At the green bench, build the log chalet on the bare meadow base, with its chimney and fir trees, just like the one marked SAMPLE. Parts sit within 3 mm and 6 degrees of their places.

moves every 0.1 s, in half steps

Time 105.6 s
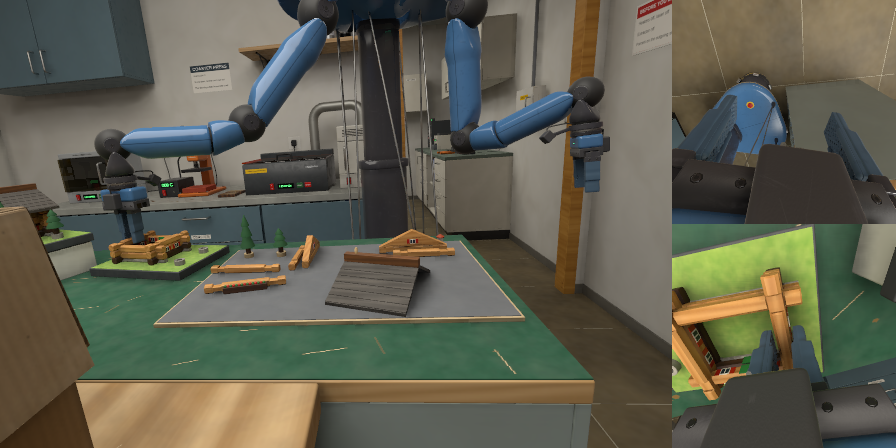C514 R372554462500600500404500528026e443487498 L657544475506600494464496407094e603508536

hold
hold
hold
R500492500
R500482500
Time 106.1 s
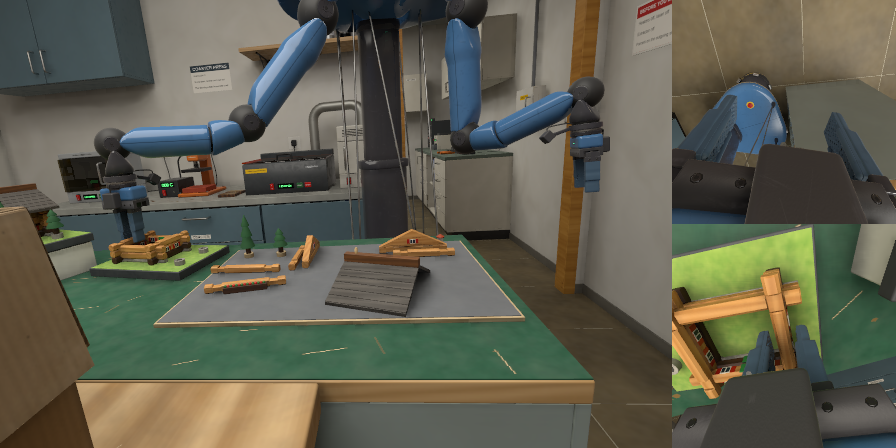C514 R371553462500600500404500528026e443487498 L657544475506600494464496407094e603508536

R513470494500504500500
R531456481500512500500
R553460467500520500500
R573476454500526500516
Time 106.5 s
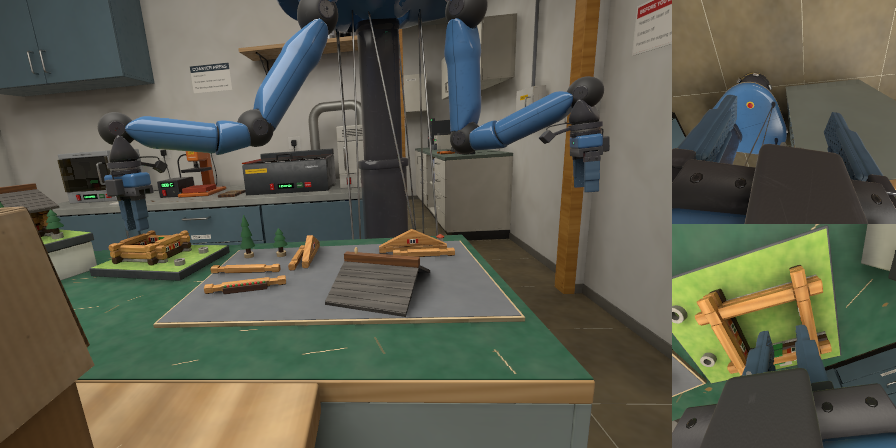C514 R380545457499600500408500538026e448490498 L657544475506600494464496407094e603508536

R585492447499530498500
R586504446501532497500
R585510447502532499500
R584510445500532500500
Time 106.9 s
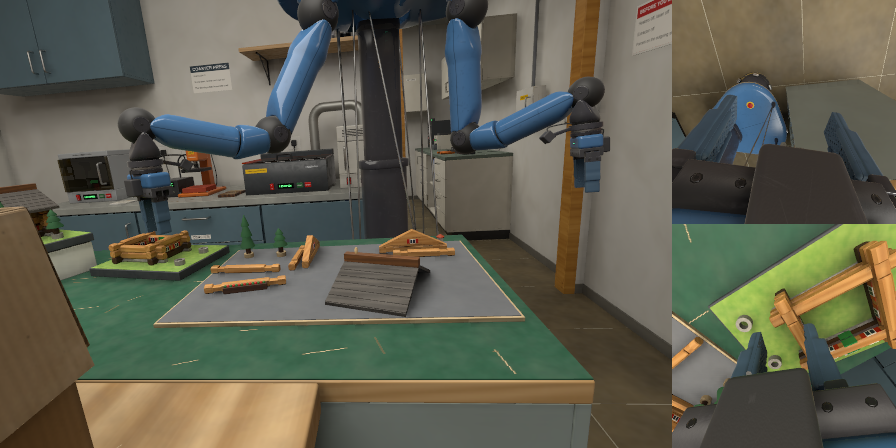C514 R399546445500600500420499560042e459496496 L657544475506600494464496407094e603508536

R585510447499532498500
R585510447499532498500
R585510447500532500500
R586512446500532500500
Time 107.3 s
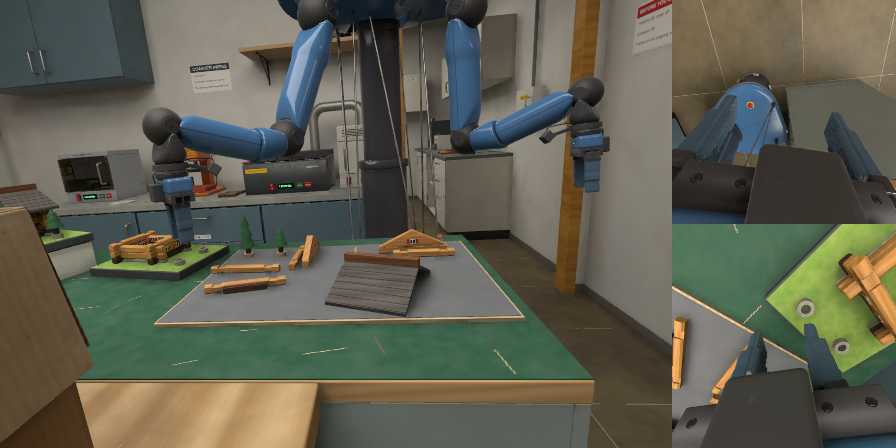C514 R418548432499600500437499578042e468498494 L657544475506600494464496407094e603508536

R586512446499532498500
R585510447499532498500
R585510447499532498500
R585512447499532498500
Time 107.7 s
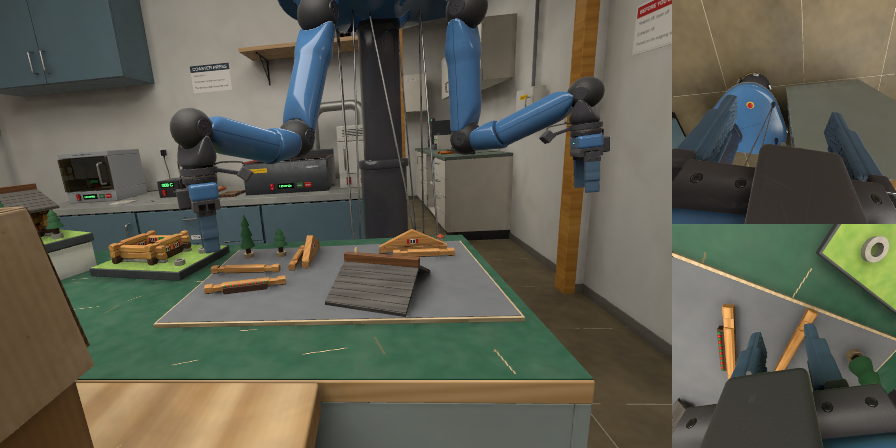C514 R437551420500600500458500591042e475499490 L657544475506600494464496407094e603508536

R585512447500532500500
R584510445500532500500
R575510451497528499500
R563512461497524499500
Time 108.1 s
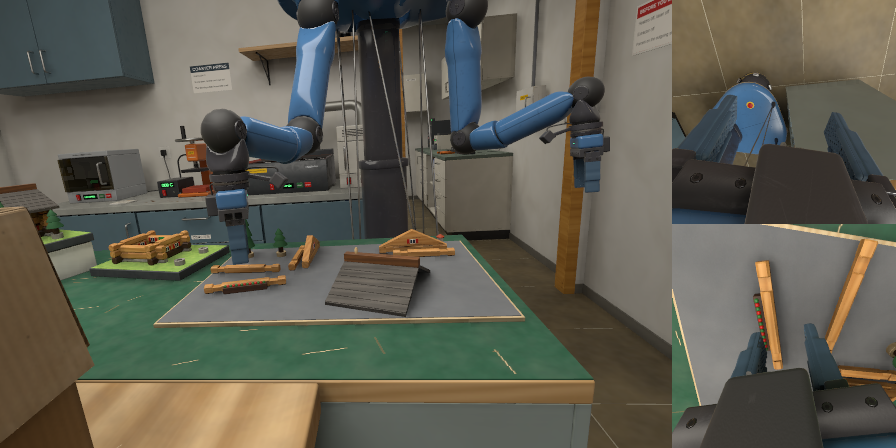C514 R453553410500600500477500597042e480498485 L657544475506600494464496407094e603508536

R546512471499516498500
R527508483500510500500
R512504493
hold
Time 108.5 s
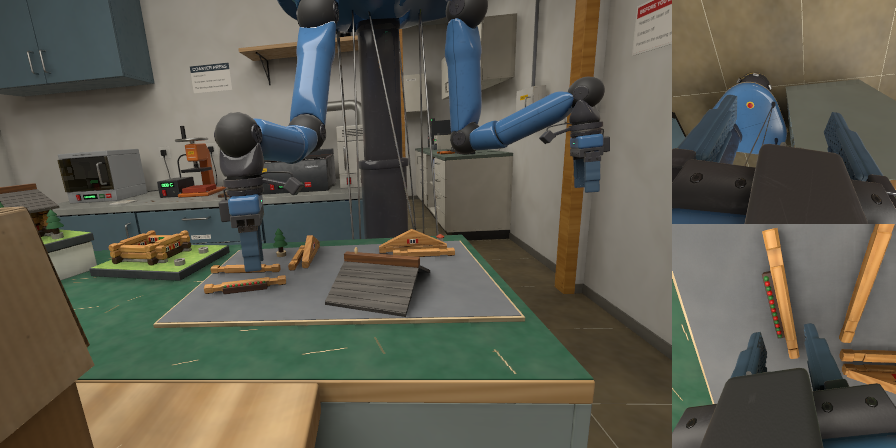C514 R460555406499600500486500599042e483497482 L657544475506600494464496407094e603508536

R500500500499500498500
hold
hold
R490508499
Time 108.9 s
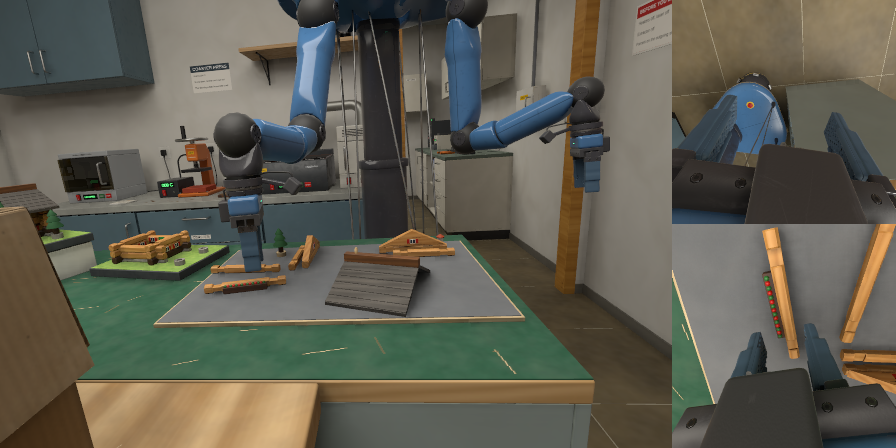C514 R460556405500600500486500599042e482497482 L657544475506600494464496407094e603508536

R476522496
R473534495
R480540498500500500486
R488536500
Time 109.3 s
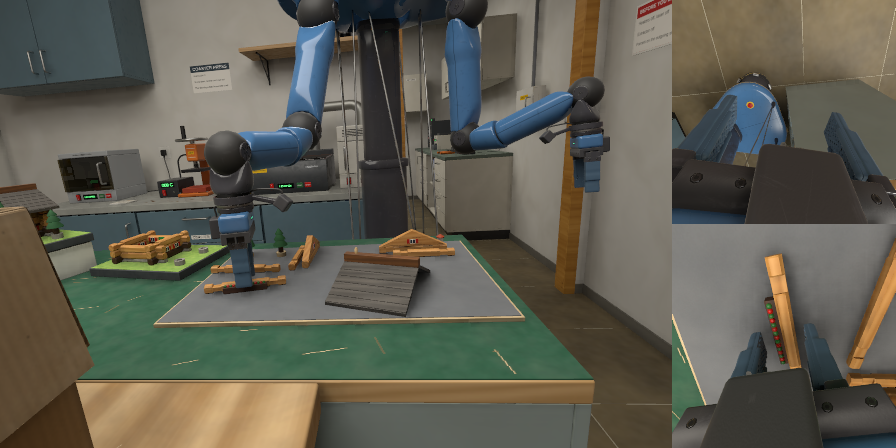C514 R455563405500600500486500599042e480495480 L657544475506600494464496407094e603508536

R496524500
R500510500
hold
R501500502
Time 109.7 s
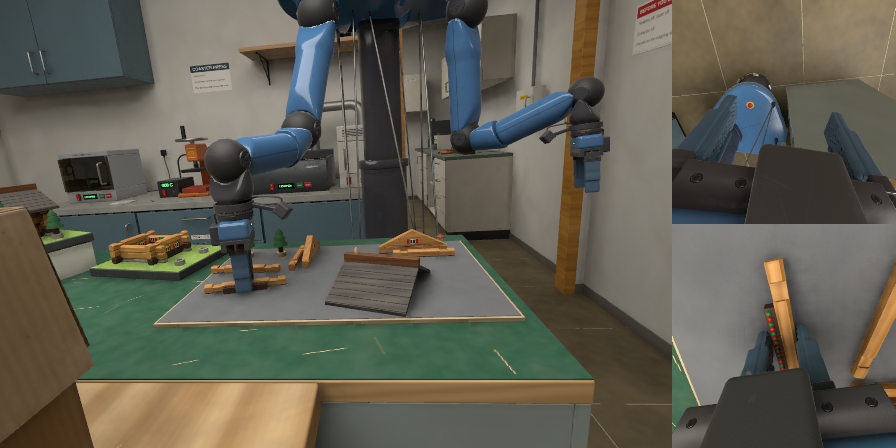C514 R455566405500600500486500599028e480495480 L657544475506600494464496407094e603508536

R501500502500500500472
R500500500
hold
hold
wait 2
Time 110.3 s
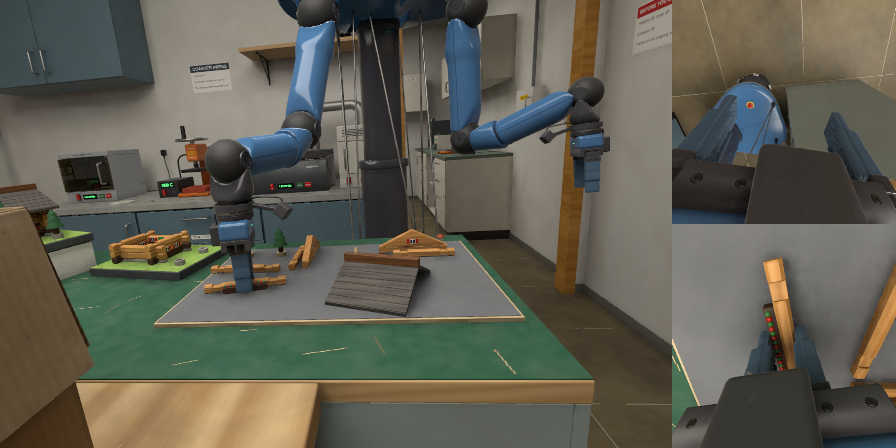C514 R455566405500600500486500599023e480495480 L657544475506600494464496407094e603508536

R498486501
R498470504500496500500
R489460512500486500500
R479456520500476500500
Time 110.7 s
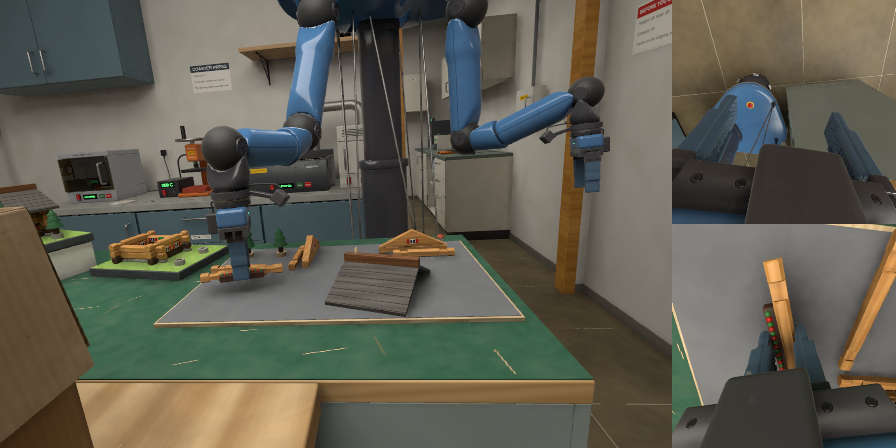C514 R453559406500600499479501598023e480496482 L657544475506600494464496407094e603508536

R472462527500470500500
R468472532503464501500
R467480530503462501500
R467484530500462500500
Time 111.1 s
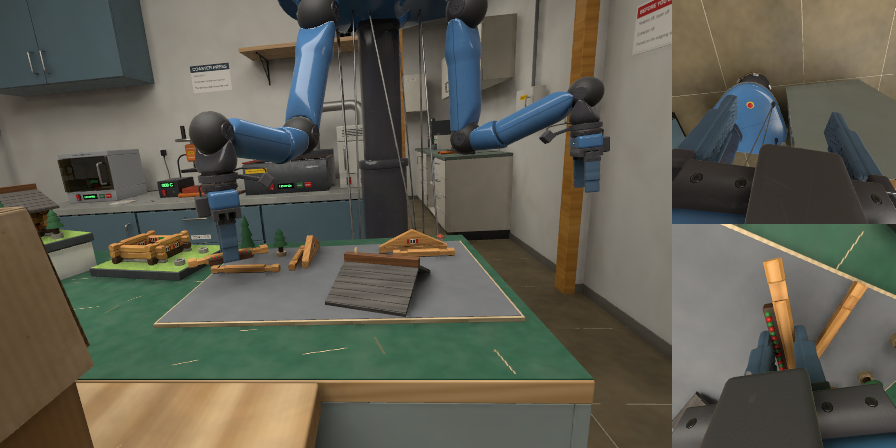C514 R446553413500600500453500588023e478498486 L657544475506600494464496407094e603508536

R468488532500462500500
R468490532500464500500
R466492533500464500500
R468494532500462500500
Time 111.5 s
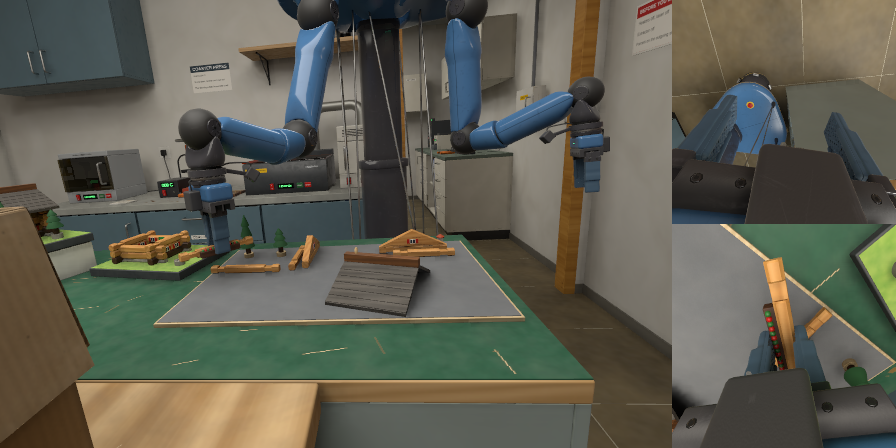C514 R439551420500600499430501571023e477499490 L657544475506600494464496407094e603508536

R467494530501462502500
R467494530501462502500
R468494532500462500500
R468494532500464500500
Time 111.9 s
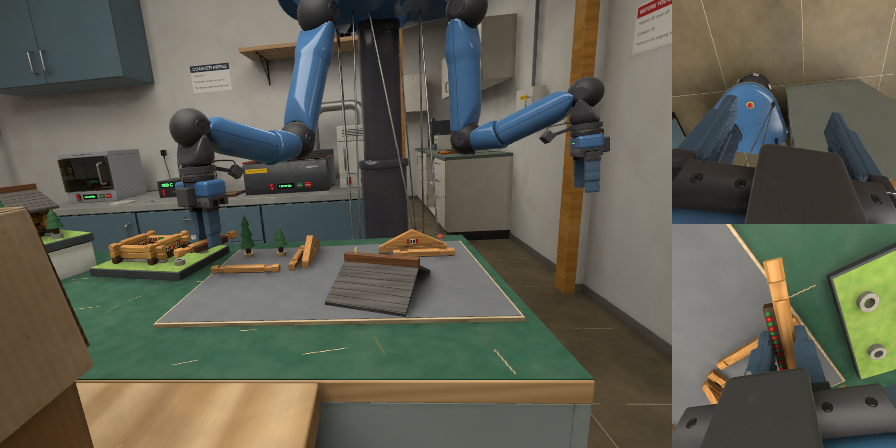C514 R431550427500600499412500548023e475500494 L657544475506600494464496407094e603508536

R466494533500464500500
R466496533500462500500
R467496530501462502500
R467494530501462502500
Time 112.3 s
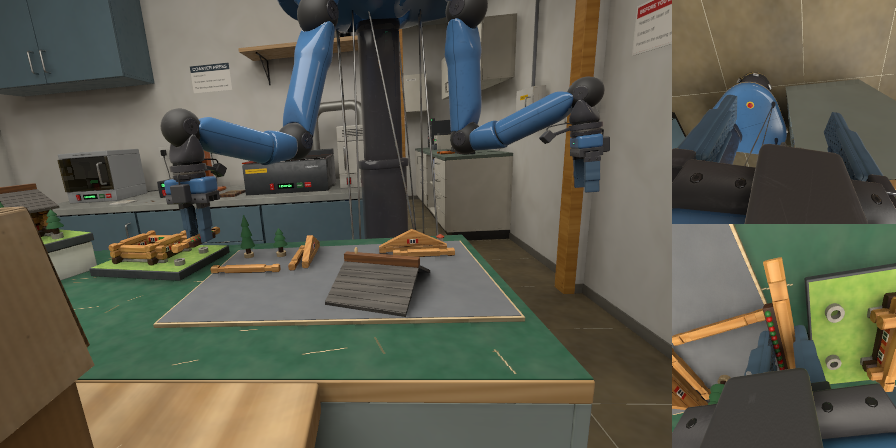C514 R424549434500600500402500520023e473501497 L657544475506600494464496407094e603508536

R468494532500462500500
R468494532500462500500
R467494530500462500500
R467496530501464502500
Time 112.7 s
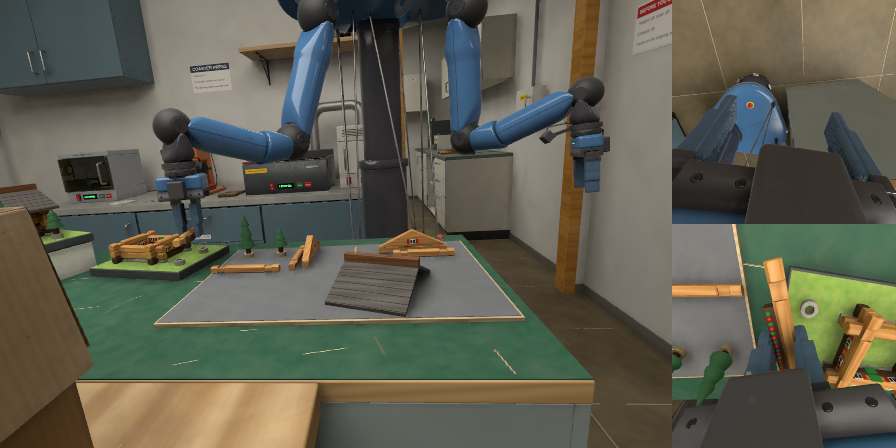C514 R417548441500600499400500491023e471501499 L657544475506600494464496407094e603508536

R468496532501464502500
R468494532500462500500
R468494532500462500500
R468494532500462500500
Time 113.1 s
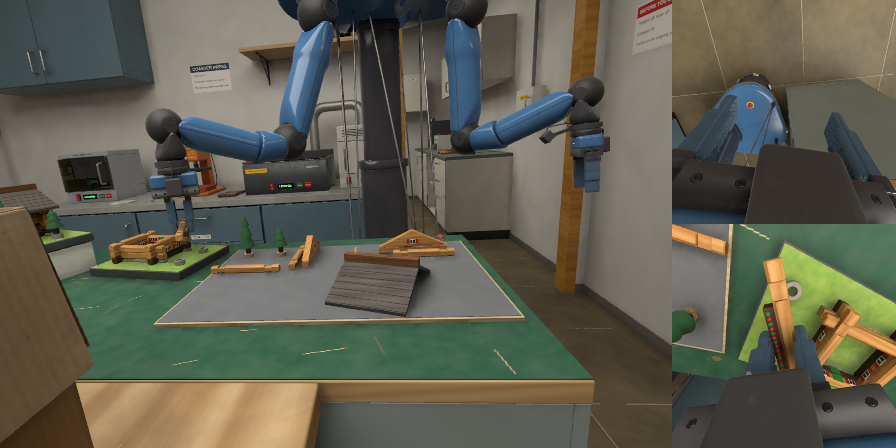C514 R410547448500600499407500463023e469501501 L657544475506600494464496407094e603508536

R468494532500462500500
R465496531501462502500
R465496531501464502500
R468494532500464500500
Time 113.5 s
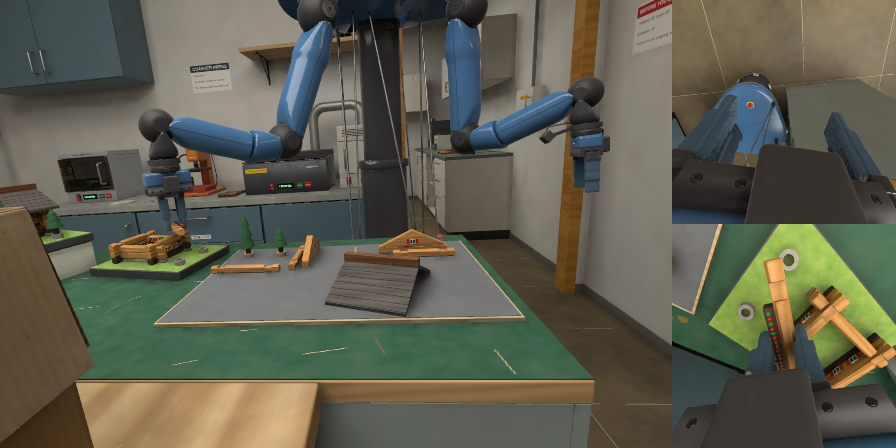C514 R402546455500600500422500438023e466500502 L657544475506600494464496407094e603508536

R468496532500462500500
R468498532501462502500
R468498532501462502500
R467500530500462500500
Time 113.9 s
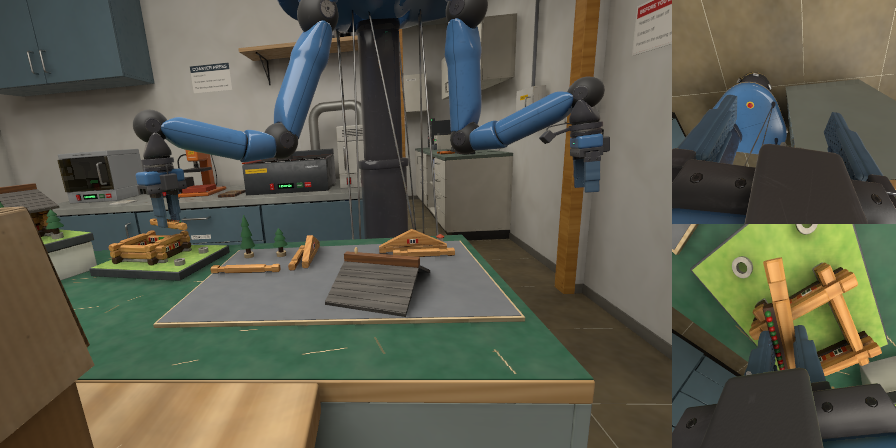C514 R395545463500600500443500418023e463500504 L657544475506600494464496407094e603508536

R467502530500462500500
R467504530500464500500
R472510527500470500500
R479512523500474500500
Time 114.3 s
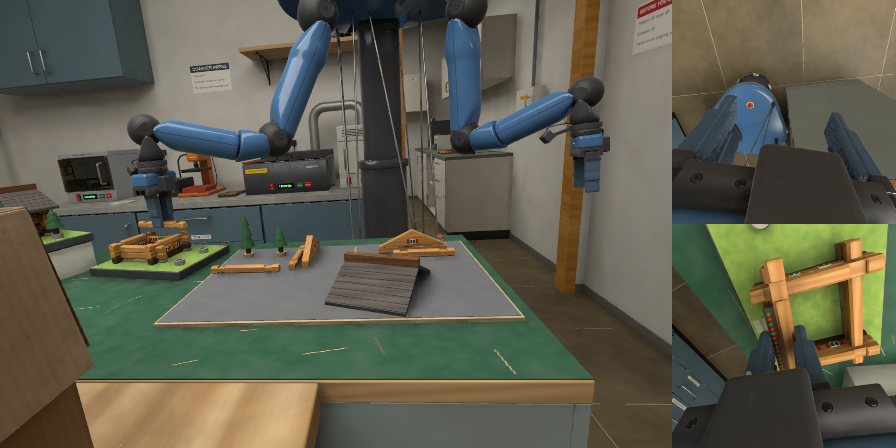C514 R388547469501600500466500406023e459498505 L657544475506600494464496407094e603508536

R487514513501482502500
R493514507501492502500
R498510504
hold
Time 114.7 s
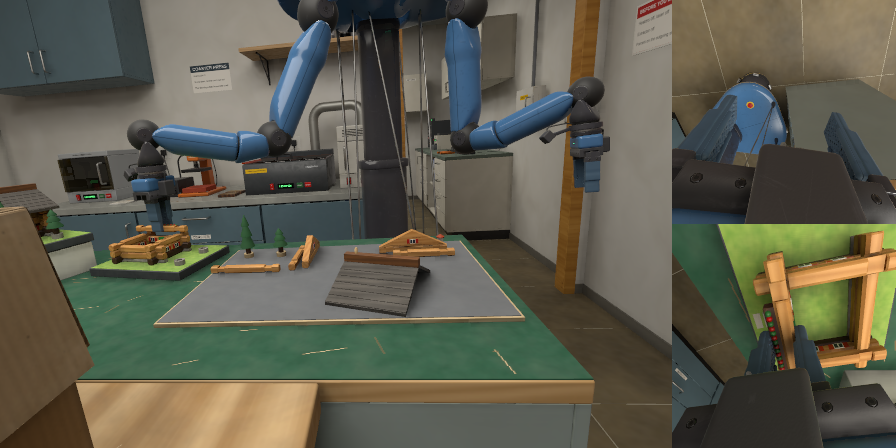C514 R387550470500600500472500404023e458498506 L657544475506600494464496407094e603508536

hold
hold
R502502499
R501506497500498500500
R501508497
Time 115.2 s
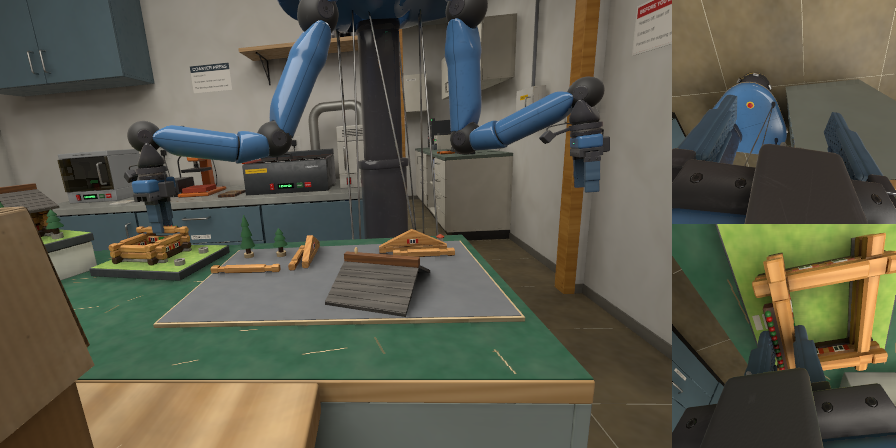C514 R387551470500600500473500404023e458498506 L657544475506600494464496407094e603508536

R500508500
R500510500
R500510500
R500506500
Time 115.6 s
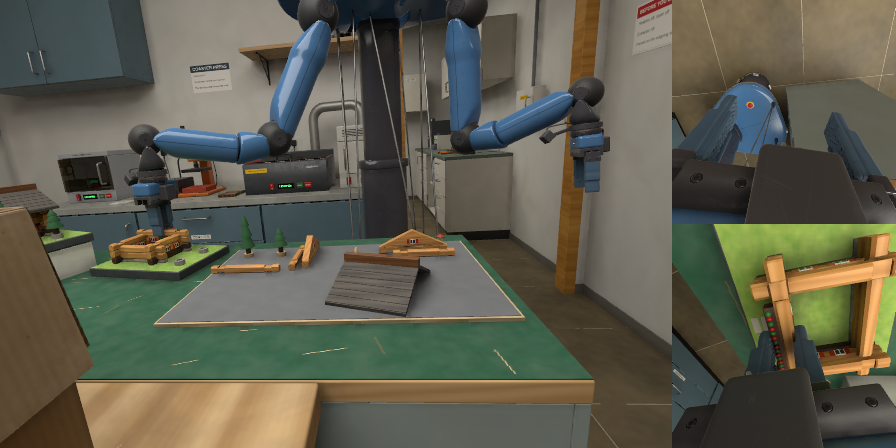C514 R387552470500600500473500404023e458498506 L657544475506600494464496407094e603508536

hold
hold
R499500498
hold
hold
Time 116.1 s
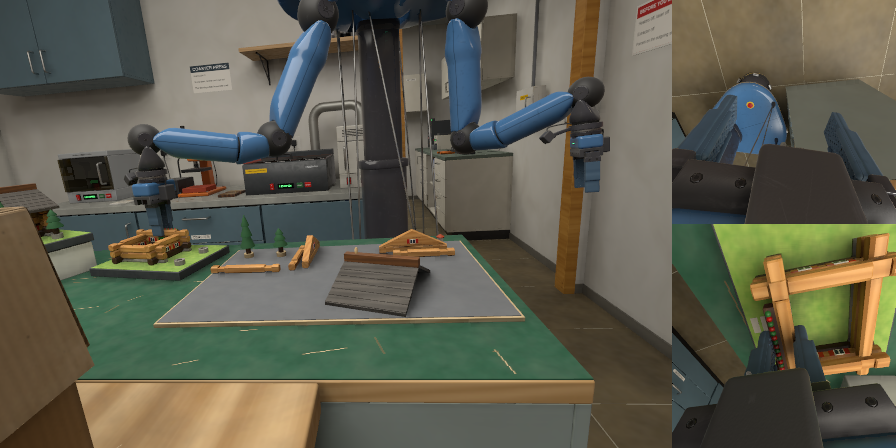C514 R387552470500600500473500404023e458498506 L657544475506600494464496407094e603508536

hold
R500502500500500500513
hold
hold
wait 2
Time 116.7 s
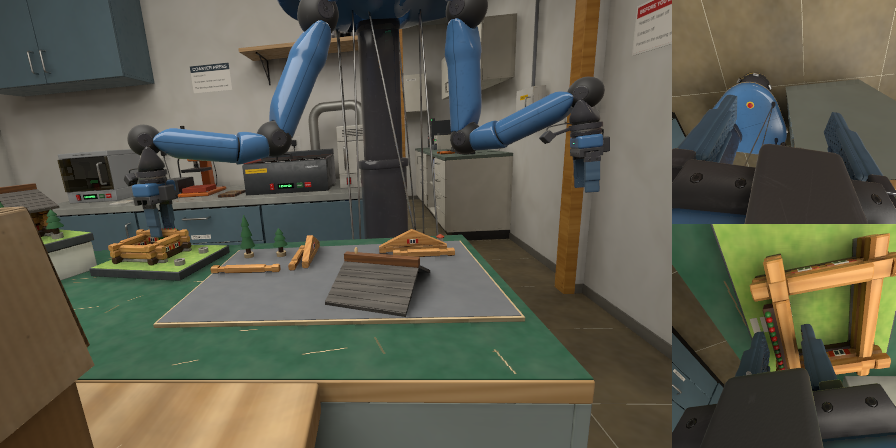C514 R387553470500600500473500404036e458498506 L657544475506600494464496407094e603508536

hold
R501498502
R501488502
R503478501
R515466490
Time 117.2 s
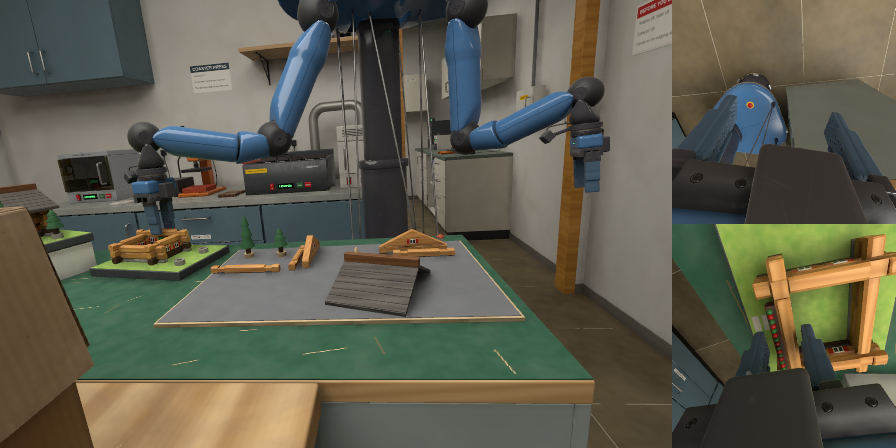C514 R387550470500600500473500404036e458498506 L657544475506600494464496407094e603508536

R535460476500498500500
R555470460500496500500
R573486447499494498496
R580502443499494498500
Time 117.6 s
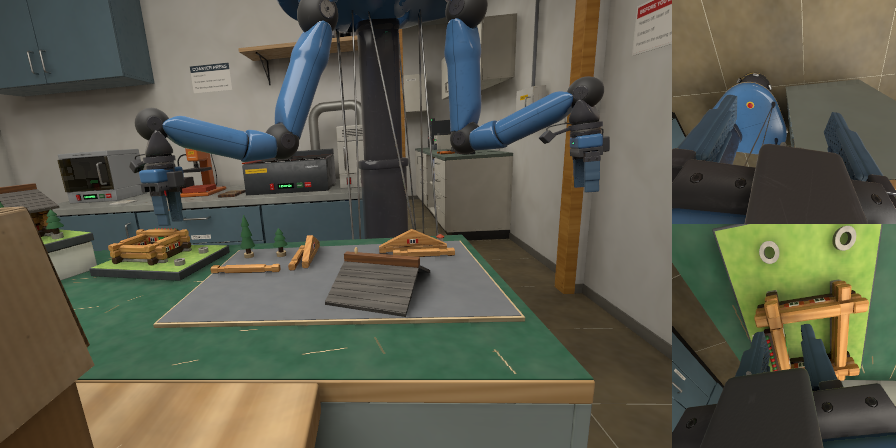C514 R399544461500600500475500403036e464500504 L657544475506600494464496407094e603508536

R582512442500494500500
R582516442500494500500
R580518443499494498500
R578520444499494498500
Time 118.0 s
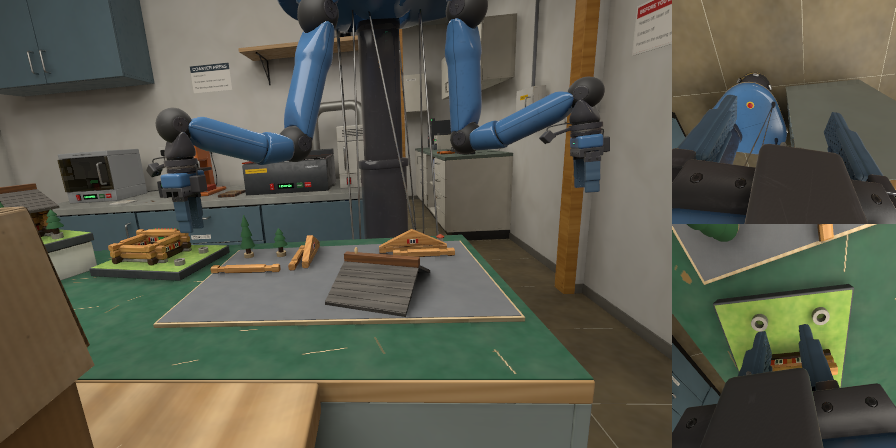C514 R417547448500600500480500402032e473503503 L657544475506600494464496407094e603508536

R578518444499494498500
R580518443500494500500
R580520443500494500500
R571520451499496498500
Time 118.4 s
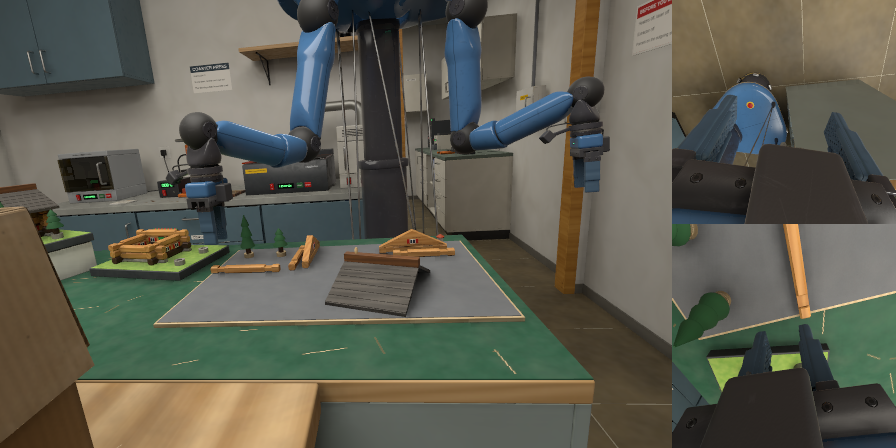C514 R434552436500600501484501401032e479503501 L657544475506600494464496407094e603508536

R557518459499496498500
R537514472
R519510486
R510506494
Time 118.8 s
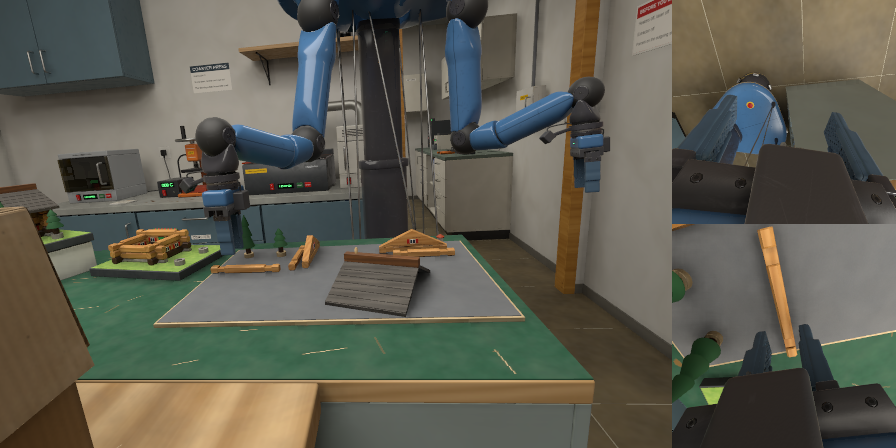C514 R443555429500600500486500401032e481503499 L657544475506600494464496407094e603508536

hold
R500498500500498500500
hold
R500500500
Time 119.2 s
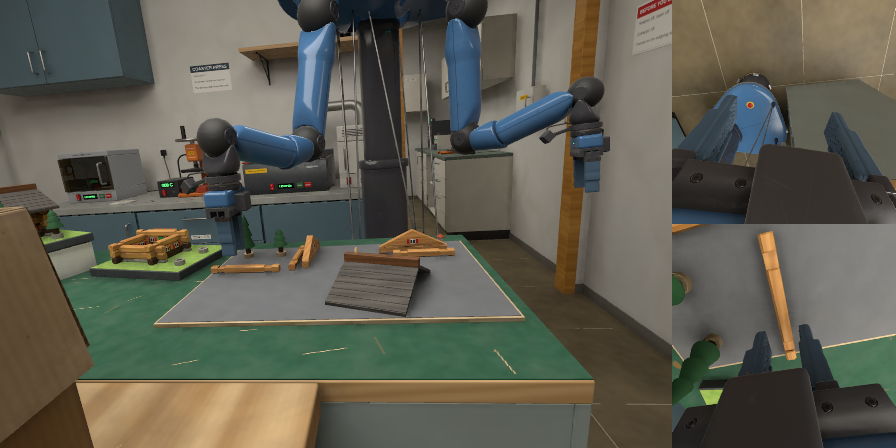C514 R444555429500600500487500401032e481503499 L657544475506600494464496407094e603508536

R511512498
R522526498
R522536498
R516540499500498500486
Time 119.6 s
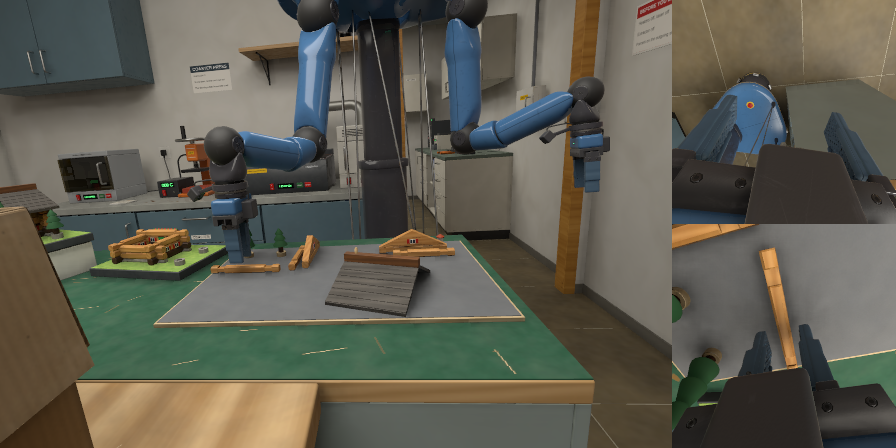C514 R447560428500600501487501401032e482504500 L657544475506600494464496407094e603508536

R509532499
R503522498
R500510500
hold
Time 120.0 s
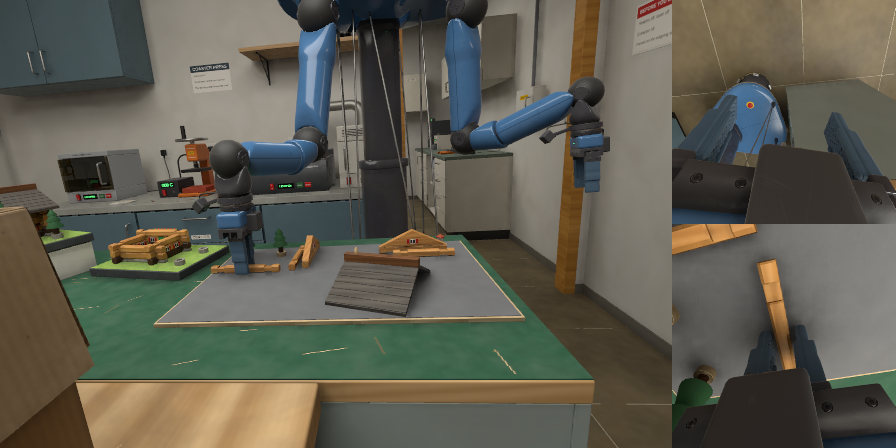C514 R448566428500600501488501401018e483504500 L657544475506600494464496407094e603508536

hold
R500500500500500500482
hold
hold
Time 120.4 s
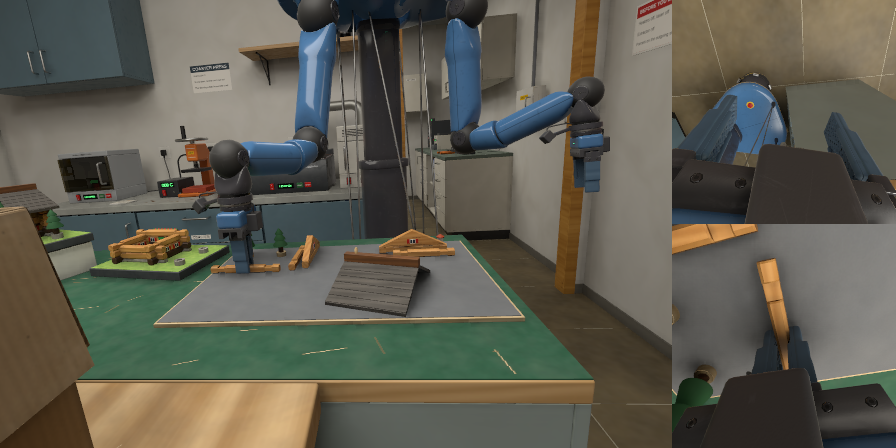C514 R448566428500600500488500401013e483504500 L657544475506600494464496407094e603508536

hold
R499486498
R494470499
R475454497500502500500
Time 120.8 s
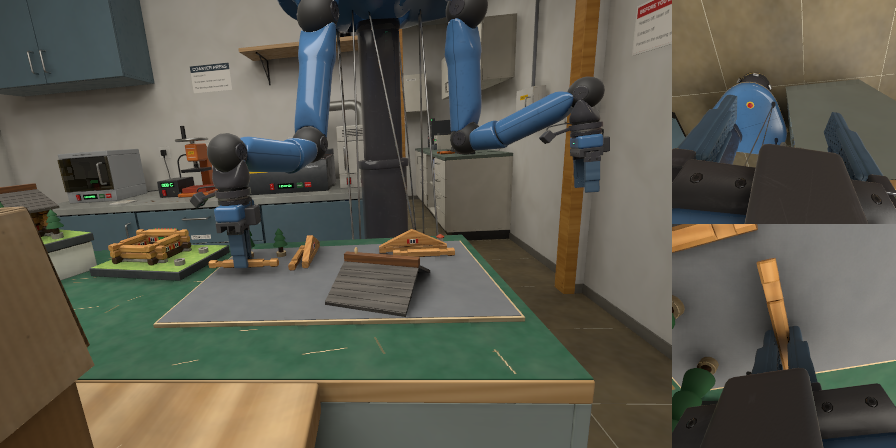C514 R447561428500600500488500401013e483504500 L657544475506600494464496407094e603508536

R453446496500504500500
R429450495500504500500
R409460498500506500500
R399472504500506500500
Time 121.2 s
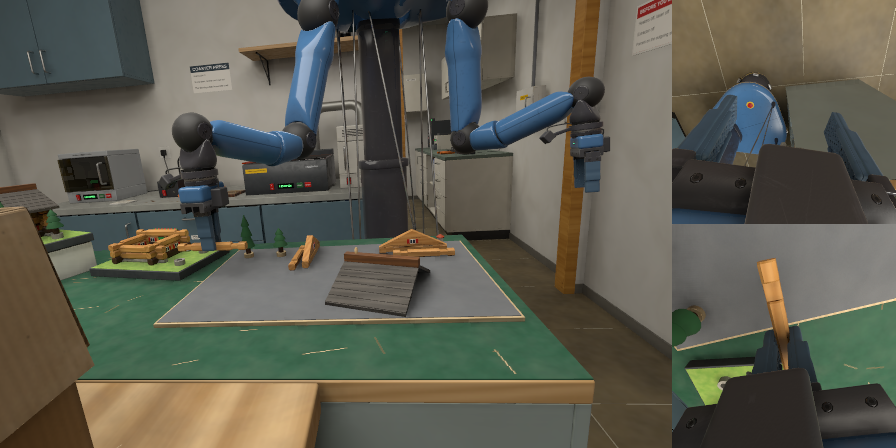C514 R430551427500600500484500401013e476501494 L657544475506600494464496407094e603508536

R394480512500506500500
R394482519500506500500
R397482527501506502500
R402484536499508503500
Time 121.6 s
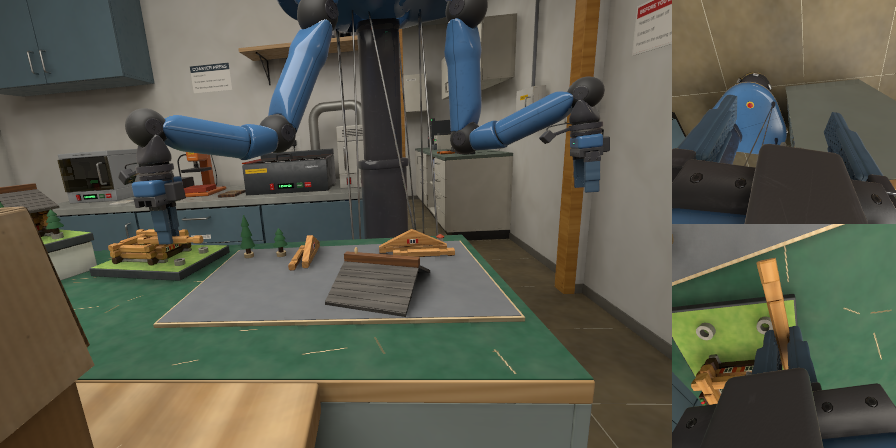C514 R407547432501600500479500402013e463495490 L657544475506600494464496407094e603508536

R404484543499508503500
R406488550500506500500
R412494555500506500500
R427504553501506502500
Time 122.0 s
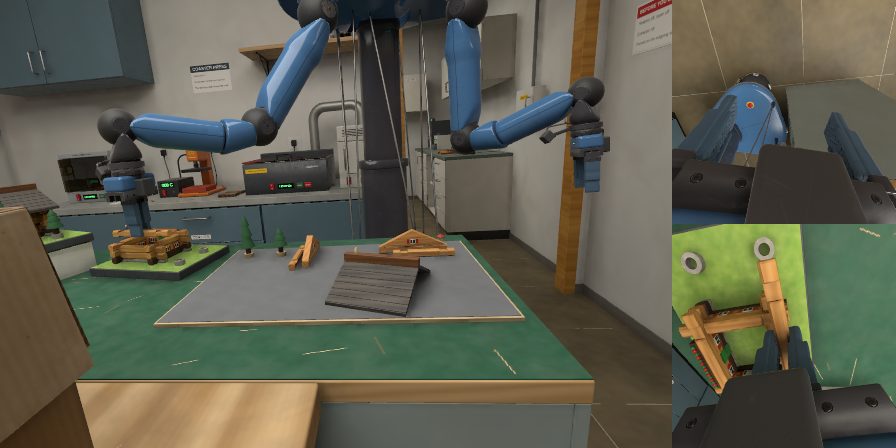C514 R387546444501600500474500404013e452490491 L657544475506600494464496407094e603508536

R445512544501504502500
R468516527
R487516513
hold
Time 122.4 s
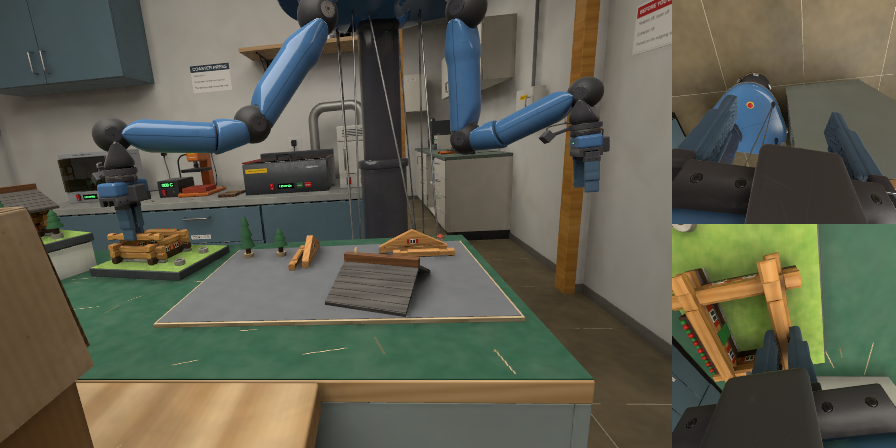C514 R381549449500600500473500404013e447488493 L657544475506600494464496407094e603508536

R502502499
hold
R500500500
hold
R500502500
